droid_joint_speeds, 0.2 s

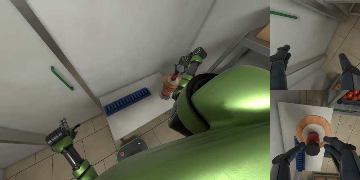R joints 59 41 75 38 -98 121, 458 -720 448, -1 1 -100, -98 -20 0, 48, tips 0 -35 146, 12 31 147, -12 31 146. L joints 16 -13 124 0 -100 0, 478 335 332, 74 22 -64, -61 -17 -77, 126, tips 0 75 145, 12 -74 147, -12 -74 147. Torso joints 797. Base. Head -29 56. Camera 97 -35 1071, 49 -27 -83, -48 -88 0

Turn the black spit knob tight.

[-0.16, -0.09, 0.17, -0.05, 0.02, 0.16, 0.65, 0.000, 0.006, -0.001, 0.000, 0.000, 0.000, 0.000, 0.000, 0.000, 0.02, 0.01, -0.02, 0.01, 0.00, -0.02, 0.00, 0.000, 0.000, 0.000, 0.000, 0.000, 0.000, 0.000, 0.000, 0.000, 0.000, 0.000, -0.001, 0.00, 0.00, 0.00]
